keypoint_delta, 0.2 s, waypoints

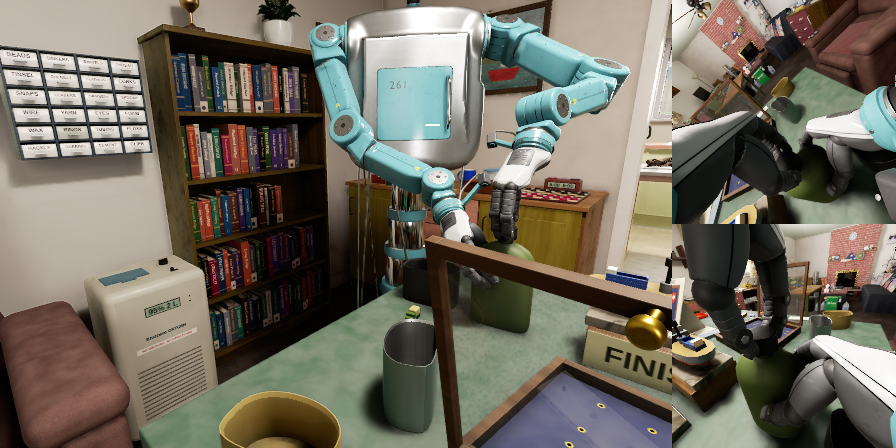R 277 255 605, 58 71 -40, -57 0 -82, 53, tips 15 12 124, 21 80 125, 4 80 125. L 289 172 601, 1 100 0, 65 0 76, 26, tips 15 -27 124, 21 -68 125, 4 -67 125. Base. Camera 350, -1 25 97, 100 3 0

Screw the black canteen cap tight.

R499500499492500488510501513t501528494i500483497m500490498 L502501499497500480503500518t500489497i499509498m500504499 B500500500
